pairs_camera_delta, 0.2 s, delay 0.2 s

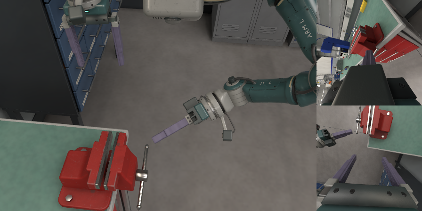R -128 -102 658, 7 70 71, -100 1 9, 80. L -2 82 742, -86 51 10, 16 8 98, 0. Camera 1607, 0 -64 -77

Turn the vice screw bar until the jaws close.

R: position x=+0 y=+0 z=+0 | L: position x=-33 y=+22 z=+11 rotation rx=+0.0 ry=-0.1 rz=+0.0
